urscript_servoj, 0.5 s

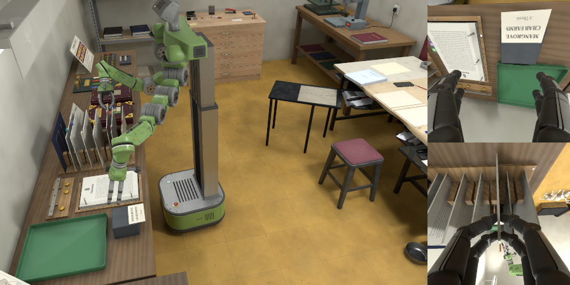R joints 0 -18 71 76 110 -148 -87, 463 -16 194, 7 70 -71, -100 10 0, 0, tips 18 -6 146, 18 7 147, -18 8 146, -18 -6 146. L joints 59 76 2 26 67 -130 -103, 484 700 200, 28 -19 -94, 13 98 -16, 126, tips 18 74 147, 18 -74 147, -18 -74 147, -18 74 147. Torso joints 689. Base. Camera 401 1860 1208, -24 -77 -58, -95 31 -1
servoj([-0.0071, -0.3148, 1.2367, 1.3254, 1.9171, -2.5822, -1.5200]) # right
rq_move(255) # right
set_thumb([0.018, -0.006, 0.146]) # right
set_index([0.018, 0.007, 0.147]) # right
set_middle([-0.018, 0.008, 0.146]) # right
set_ring([-0.018, -0.006, 0.146]) # right
servoj([1.0259, 1.3250, 0.0368, 0.4467, 1.1769, -2.2737, -1.7947]) # left
rq_move(0) # left
set_thumb([0.018, 0.074, 0.147]) # left
set_index([0.018, -0.074, 0.147]) # left
set_middle([-0.018, -0.074, 0.147]) # left
set_ring([-0.018, 0.074, 0.147]) # left
set_torso([0.689])
set_base([0.000, 0.000, 0.0000])

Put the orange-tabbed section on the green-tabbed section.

servoj([0.0007, -0.2948, 1.2436, 1.3405, 1.9645, -2.4932, -1.5254]) # right
set_thumb([0.018, 0.022, 0.127]) # right
set_index([0.018, -0.033, 0.115]) # right
set_middle([-0.018, -0.033, 0.115]) # right
set_ring([-0.018, 0.033, 0.115]) # right
servoj([1.0261, 1.3241, 0.0380, 0.4471, 1.1778, -2.2747, -1.7940]) # left
